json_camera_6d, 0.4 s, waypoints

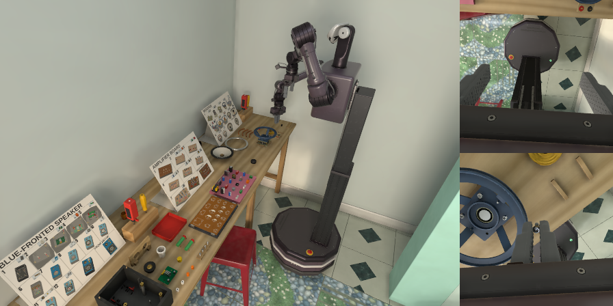R 356 -240 2156, -3 82 57, 89 -24 38, 8. L 355 -368 1709, -3 83 56, 48 -48 73, 110. Base. Camera 1964, 3 -82 -57
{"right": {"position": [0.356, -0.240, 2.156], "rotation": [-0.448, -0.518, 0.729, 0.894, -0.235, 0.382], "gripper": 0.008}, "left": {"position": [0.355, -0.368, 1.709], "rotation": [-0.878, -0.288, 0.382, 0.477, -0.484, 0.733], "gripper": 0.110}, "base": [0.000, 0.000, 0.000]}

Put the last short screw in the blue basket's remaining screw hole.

{"right": {"position": [0.302, -0.189, 2.104], "rotation": [-0.484, -0.505, 0.715, 0.875, -0.257, 0.411], "gripper": 0.000}, "left": {"position": [0.355, -0.368, 1.709], "rotation": [-0.878, -0.288, 0.382, 0.477, -0.484, 0.733], "gripper": 0.110}, "base": [0.000, 0.000, 0.000]}
